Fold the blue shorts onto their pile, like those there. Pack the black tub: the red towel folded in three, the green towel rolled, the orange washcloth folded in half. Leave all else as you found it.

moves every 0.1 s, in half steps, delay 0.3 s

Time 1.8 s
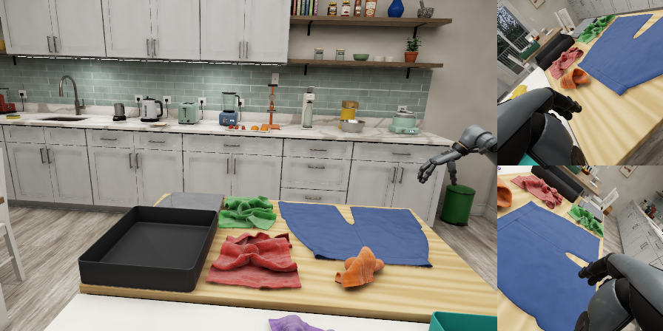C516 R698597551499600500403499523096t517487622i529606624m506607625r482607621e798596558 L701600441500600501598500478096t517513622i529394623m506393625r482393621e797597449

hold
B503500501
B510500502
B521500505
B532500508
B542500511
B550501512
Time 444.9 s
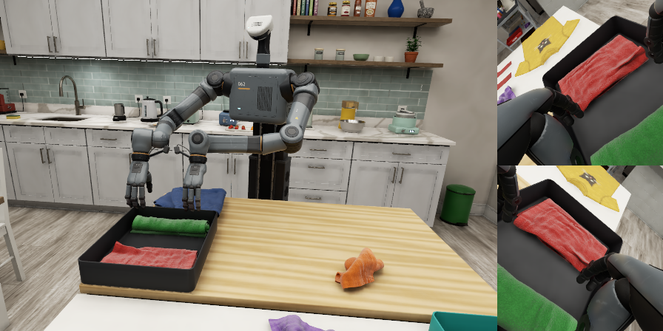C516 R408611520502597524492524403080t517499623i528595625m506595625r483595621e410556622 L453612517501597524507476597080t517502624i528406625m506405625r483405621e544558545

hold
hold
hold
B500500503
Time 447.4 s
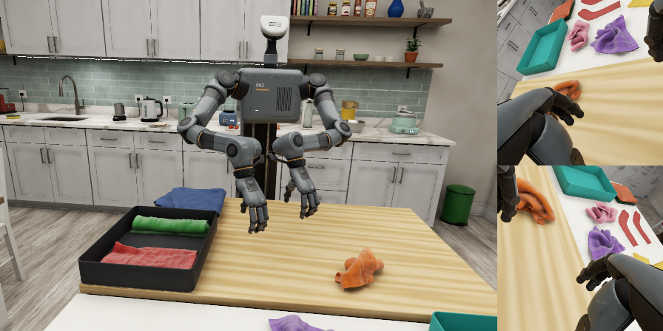C516 R508608474487597520554524419080t517499623i528595625m506595625r483595621e446555555 L545610500487597519446476580080t517502624i528406625m506405625r483405621e598558579

hold
hold
R500504500 L500504500
R500516500e500516500 L500516500e500516500
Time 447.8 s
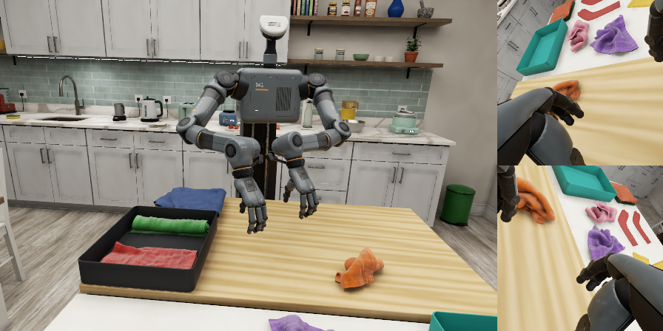C516 R507608474487597520554524419080t517499623i528595625m506595625r483595621e445555555 L544610500487597519446477581080t517502624i528406625m506405625r483405621e598558579

R500532500e500534500 L499532502e500534500
R500546500e500544500 L500546500e500544500
R500552500e502546501 L501554498e499546502
R500550500e502546501 L500550500e499546502
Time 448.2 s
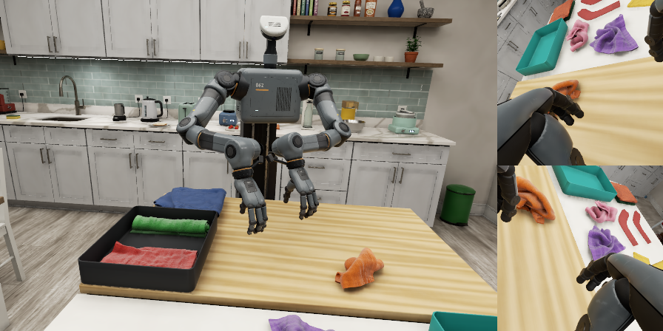C516 R507611474487597520554524419080t517499623i528595625m506595625r483595621e446559556 L544612500487597519446477581080t517502624i528406625m506405625r483405621e598561579

R500544500e500544500 L499544502e500544500
R500542500e500542500 L499540502e500544500
R500542500e500542500 L500542500e500542500
R500538500e500542500 L500538500e500540500
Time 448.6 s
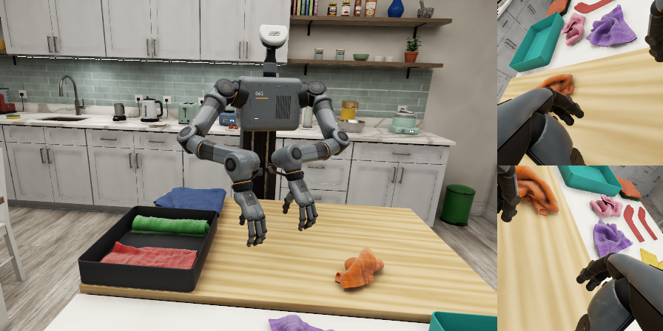C516 R507622474487597520554524419080t517499623i528595625m506595625r483595621e446568556 L544623500487597520446477581080t517502624i528406625m506405625r483405621e598571579

R500526500e497538498 L500526500e504538498
L502510501
hold
L500498500
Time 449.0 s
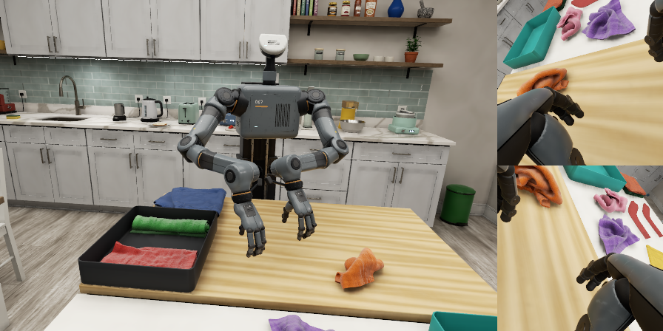C516 R507630474487597520554524419080t517499623i528595625m506595625r483595621e446577556 L544632500487597520446477581080t517502624i528406625m506405625r483405621e598580579

R501502503
hold
B500500502
B500500513
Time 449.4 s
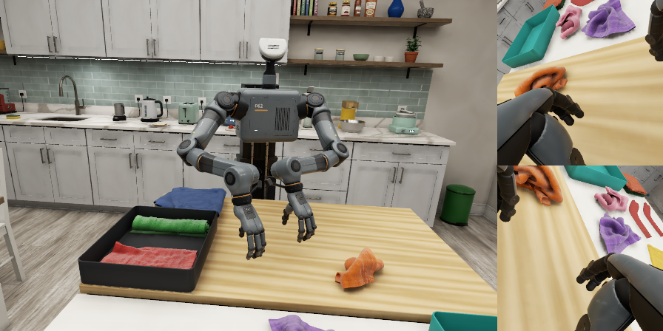C516 R507631474487597520554524419080t517499623i528595625m506595625r483595621e445578555 L544632500487597519446477581080t517502624i528406625m506405625r483405621e598580579

B500500531
R504500500 L503500502 B500500549
B500500556
L506500501 B500500552
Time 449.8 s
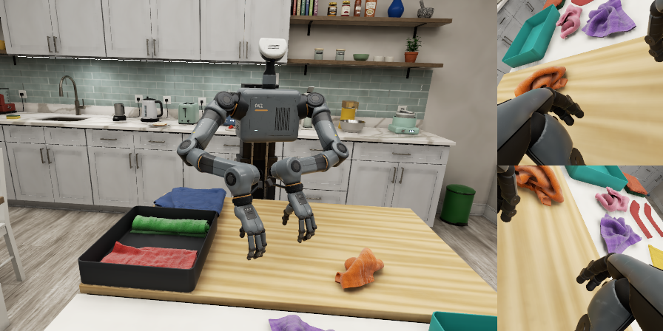C516 R510631473487597520556524420080t517499623i528595625m506595625r483595621e448578553 L546632500487597519444477580080t517502624i528406625m506405625r483405621e600580581

B500500537
B500500517
R491500499 L492500498
hold
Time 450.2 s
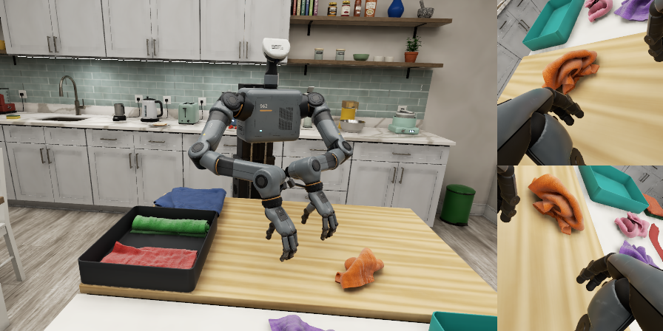C516 R537631474483597518567524430080t517499623i528595625m506595625r483595621e463578542 L569632506484597517432476570080t517502624i528406625m506405625r483405621e609580594

hold
L502500501
hold
hold
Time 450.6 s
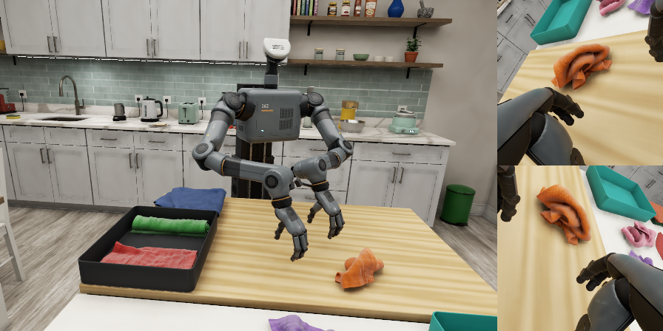C516 R538631474483597517568524431080t517499623i528595625m506595625r483595621e463578542 L570632506484597517431477569080t517502624i528406625m506405625r483405621e608580594

hold
R507496500498500499500t500501500r500499500 L502496504t500499500
R514492499497500498500t500503500i500497500m500498500r500498500 L507494509499502497500t500496500i500501500m500501500r500502500
R523490500496500495500t500504501i500498501m500499500r500497500 L513490514498502496500t500498500m500502500r500501500
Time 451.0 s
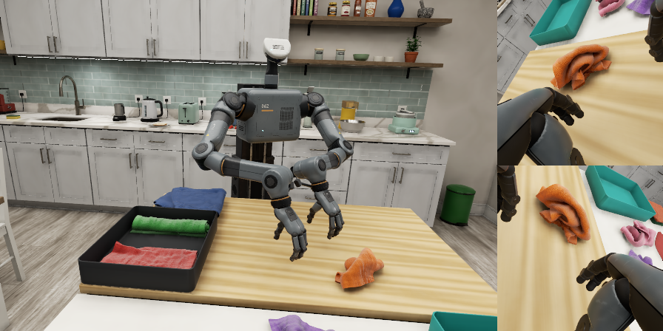C516 R538631474483597517568524431080t517499623i528595625m506595625r483595621e462578543 L570632506484597517432477569080t517502624i528406625m506405625r483405621e608580594

R528488500496500495500t500508501i500496501m500498500r500496500 L514490520496502495500t500498500i500501500r500503500
R529488498496498495500t500503500i500496500m500496500 L516488521496504495500t500494500i500504500m500503500
R530492497494498494500i500500499m500499500r500497500 L516488521496506495500t500497500m500503500r500503500
R531494495494500494500m500498500r500499500 L516490523496506495500t500497500i500501500m500501500
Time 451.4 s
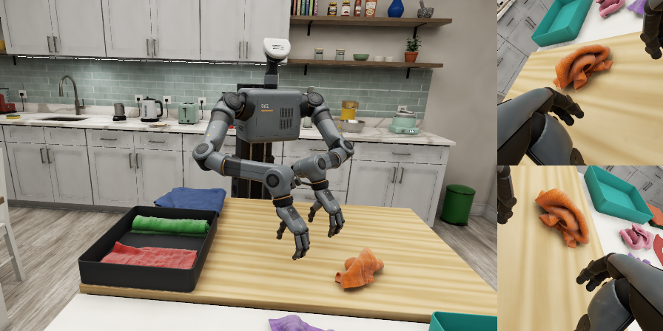C516 R542629473486598515569521430075t517502624i528593625m506593625r483592621e464578542 L572631508486598516432479570076t517499624i528406625m506407625r483406621e611581596

R531494495494500494500t500503500i500497500m500495500r500496500 L520490526496506495500i500501500m500502500
R529496494494500494500m500495500r500496500 L522490527495506497500t500498500m500501500r500502500
R528500496496500495500t500504500i500495500m500495500r500496500 L521490528495506497500t500494500i500503500m500502500r500503500
R529500494496498495500t500504500i500496500m500496500r500496500 L521490528496508495500t499499500i500503500m500503500
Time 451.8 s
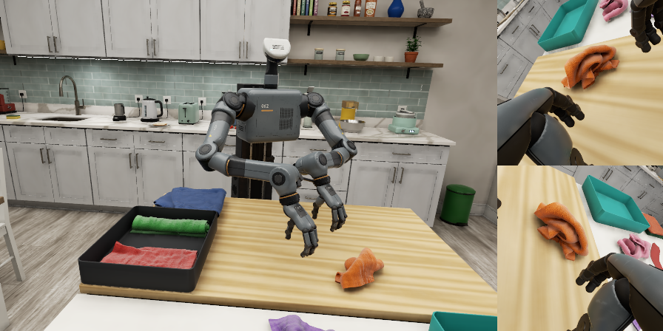C516 R548628472489599511570516430071t517504624i528592625m506591625r484589621e468578542 L575628513490599512434484573070t517495624i528409625m506409625r484409621e617582601

R530502492494498494500i500496500m500495500r500495500 L521492531494508494500t500497500i500502500m500502500r500503500
R530504492493500496500t499504500i500495500 L524492530494508494500t499500500m500502500
R530504492494500494500t500501500i500499500m500499500r500496500 L525492533495508497500t500499500r500503500e534492536
R531504490494498494500t500506500i500497500m500498500 L526492534493508496500t500495500i500503500m500502500
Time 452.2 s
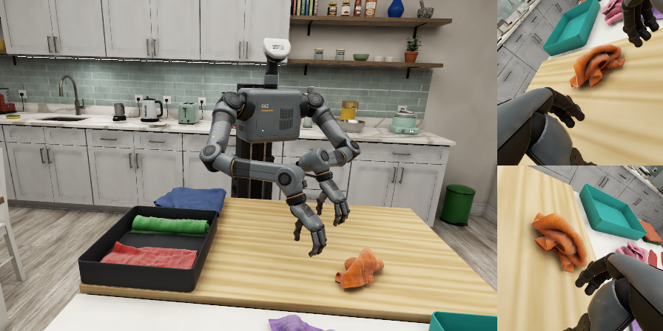C516 R555627471493599508571511430059t517509624i527585625m506584625r484584621e472579541 L580626519494599509438489577064t517492624i527412625m506412625r484412621e623582608

R531508490494498494500t500503500i500496500m500495500r500496500 L528494535493508496500t500498500i500504500m500504500r500503500
R531510490494500494500t500504500i500495500 L528494535493510496500t500501500i500499500m500501500
R530512488494500494500i500499500m500499500r500496500 L531494539494512494500t500497500i500502500m500502500r500503500
R533514487494498494500t500507499i500497499m500498499 L533494543492512493500t500499500m500502500
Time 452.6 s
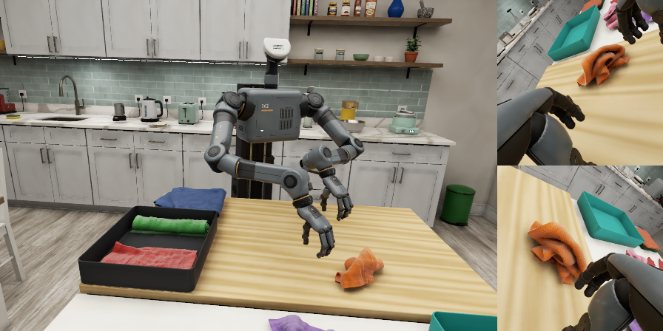C516 R562629469497600504572505431052t517513624i527582625m506581625r485579621e477579541 L586624526497600504442496581059t517489624i527414625m506414625r484415621e630581617

R533516487494498494500t500503500i500495500m500496500r500497500 L534494545491512495500i500501500m500501500r500502500
R530516488494498494500t500501500i500498500m500498500 L533494543493512496500t500495500i500503500m500503500
R528514488496500495500t500504500i500497500m500498500 L529496538493512496500t500499500i500504500m500503500r500501500e531472553
R518510490497500498500t500499500i500499500 L521498528495510497500t500497500i500502500m500501500
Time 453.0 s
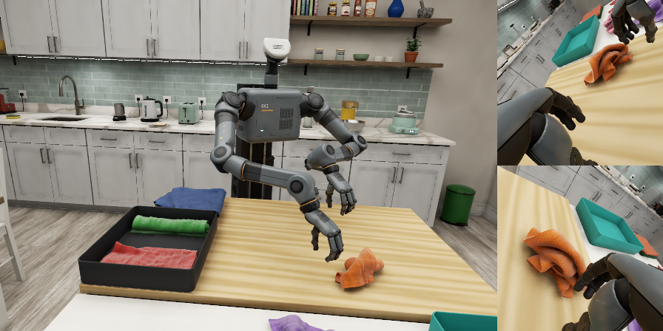C516 R569631466501600500572499431043t517518623i526577624m506577624r485575621e483579541 L593623534501600498449503586055t517488624i527416625m506416625r484418621e638578629

R511510493497500498500t500504500i500497500m500498500 L514498520497506498500t500501500i500502500m500502500
R505506496t499500500i500499500
Rt500504500i500498500m500499500 L501500503
Rt500499500i500500501 L500500500
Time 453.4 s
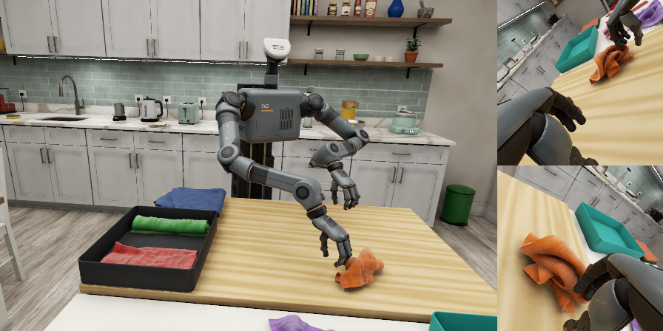C516 R574634463503600497573496431038t517520624i526574625m506574624r485574621e488579541 L598622541504600493456508590050t517485624i527419625m506419625r484419621e643573639

Rt500499500i500501500
Ri500501500
R500504500
R499510502499500497500
R501516503
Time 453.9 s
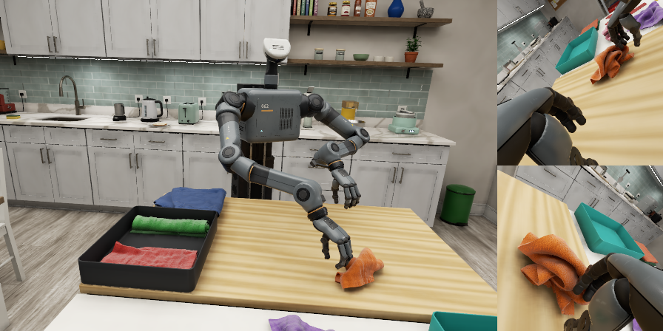C516 R574635463504600496573495431036t517521624i526573625m506573625r485574621e488579541 L599622541504600492457509590050t517486624i527420625m506420625r484419621e643573639

R499520502498500499500
R500522500497500498500
R500522500498500496500
R502520501498500496500
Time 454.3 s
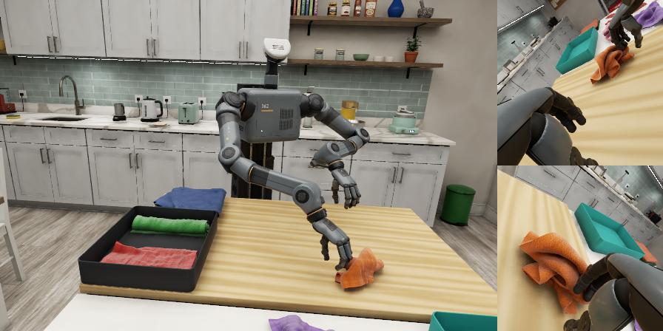C516 R574637463505600496573494431037t517520624i526573625m506573625r485574621e488580542 L599622541504600492457509590050t517486624i527420625m506420625r484419621e643573639

R500520500498500496500
R501518498497500498500
R504514498497500498500
R503512499i500499500
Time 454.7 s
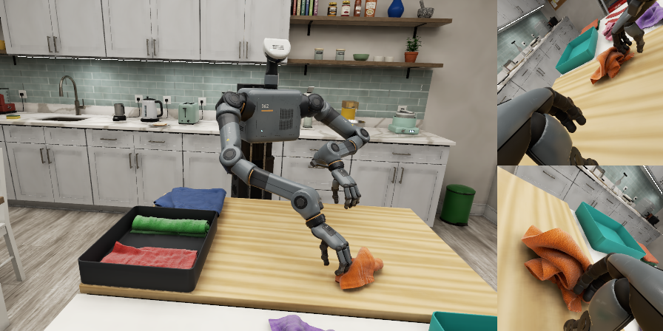C516 R575642463507600494572491432037t517520624i526573625m506573625r485574621e489582543 L599622541504600492457509590050t517486624i527420625m506420625r484419621e643573639

R501510498499500497500
hold
R500502500
Ri500501500
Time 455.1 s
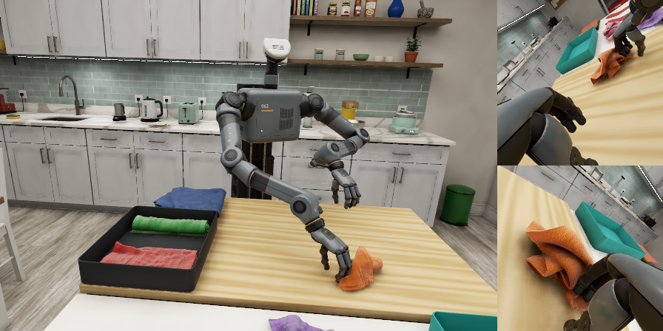C516 R575645463509599492572488432036t517520624i526573625m506573625r485574621e490582544 L599622542504600492457509590050t517486624i527420625m506420625r484419621e643573639

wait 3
R498502499
hold
R498502499
Ri500501500
R498502499
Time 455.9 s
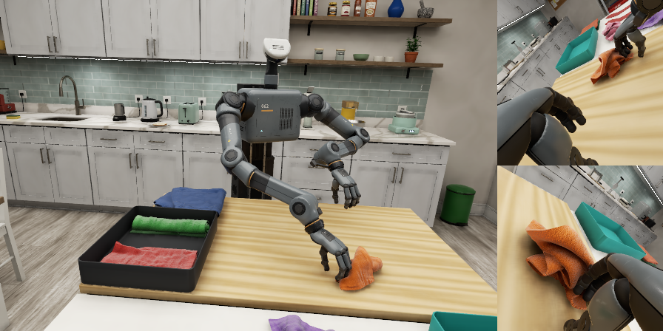C516 R575645463509599492572488432036t517520624i526573625m506573625r485574621e490583544 L599622542504600492457509590050t517486624i527420625m506420625r484419621e643573639

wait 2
R500502500
R500504500
hold
R500502500
R500504500
R501504498t500502500i500499500r500495500
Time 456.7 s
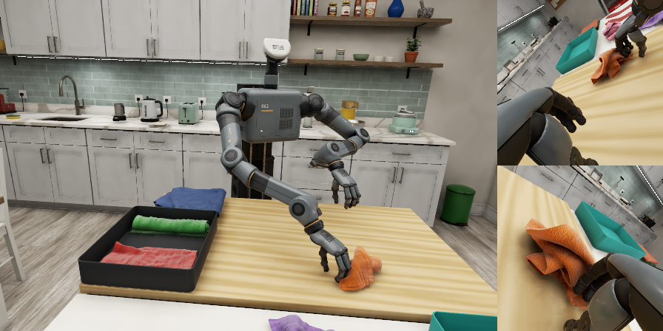C516 R575646462509599492572488432037t517520624i526573625m506573625r485574621e490583544 L599622542504600492457509590050t517486624i527420625m506420625r484419621e643573639

R503504499t501508499i500496500m500498500r501494500
Rt500501500i500499500m500499500r500496500
R501502498t500505499i500497499m500498499r500497500
R501502498t500499500i500498500m500498500r500501500
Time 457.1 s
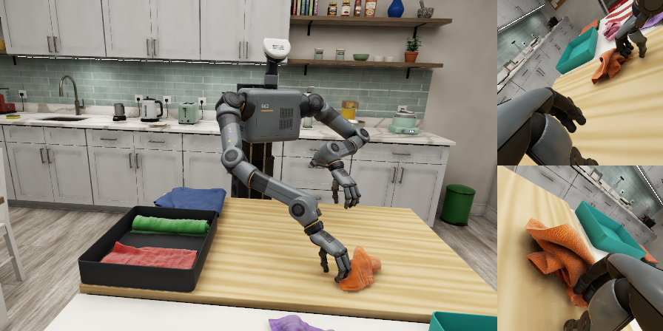C516 R575646462509599492572488432035t517521624i526572625m506573625r485571621e491582544 L599622542504600492457509590050t517486624i527420625m506420625r484419621e643573639

R500504500t500504500i500498500m500499500r500498500
R500504500t501509498i500495499m500498500
R500504500t500499500i500499500m500499500r500501500
R500504500t500501500i500498500m500499500r500497500
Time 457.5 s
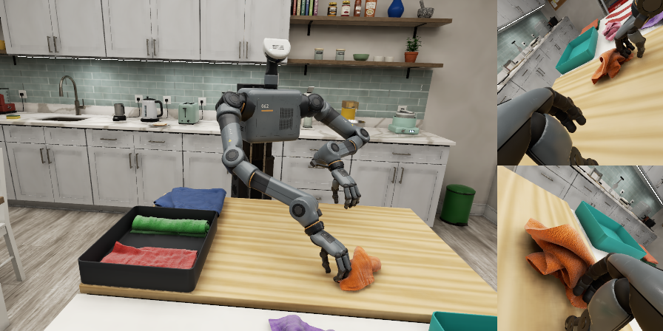C516 R575646462509599492572488432029t517525623i526570624m506571624r486568621e491582544 L599622542504600492457509590050t517486624i527420625m506420625r484419621e643573639

R501504498t499496502i500500501m500499501r500501500
Rt500501500m500499500r500497500
Rt501509498i500496499m500497499r500497500
R500506500t501512497i500494499m500496499r500496500
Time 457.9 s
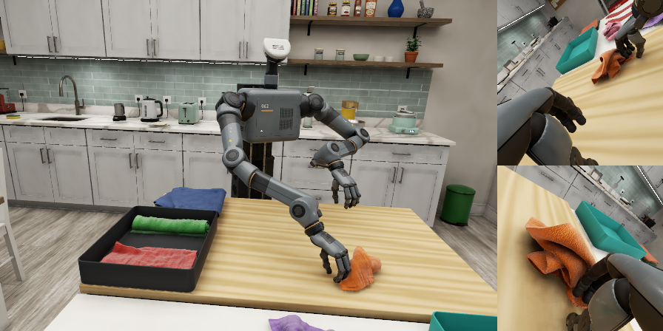C516 R575647462509599492572488432024t517528623i525568624m506569624r486567621e492582544 L599622542504600492457509590050t517486624i527420625m506420625r484419621e643573639

R503506499t501511497i499493498m500496499
R500504500t499495502i500500501m500500501r500501500
R498504499t499493502i500501501r500499500
Rt500499501i500499500m500500501r500498500
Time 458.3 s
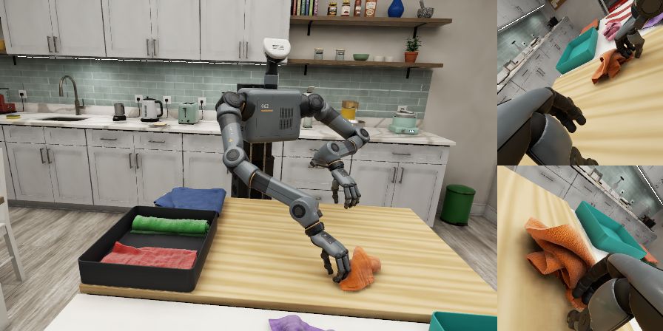C516 R575647462510599492572487432015t518535622i525565624m506567624r486564621e492582544 L599622542504600492457509590050t517486624i527420625m506420625r484419621e643573639

Rt500498501i500499500m500496500r500499500
R501506498t500504499i500498499m500498499r500497500
Rt499497501i500500501m500498500r500501500
Rt500499500i500502500m500500501r500497500
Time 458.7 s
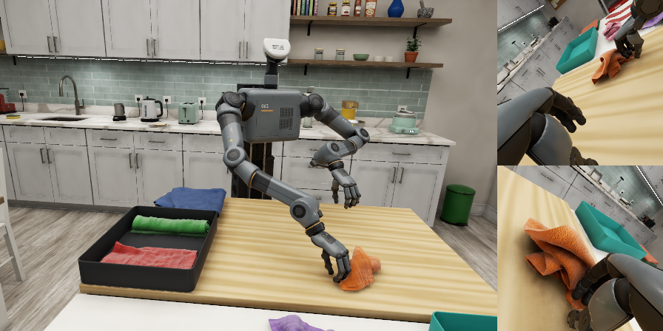C516 R576647462510599492572487432016t517533623i525563624m506566625r486563621e492582544 L599622542504600492457509590050t517486624i527420625m506420625r484419621e643573639

Rt500504499i500499500m500499500
R498506499t500499500i500501500m500499500r500499500
Rt500505499i500498500m500498499r500498499
Rt501510497i500494499m500497499
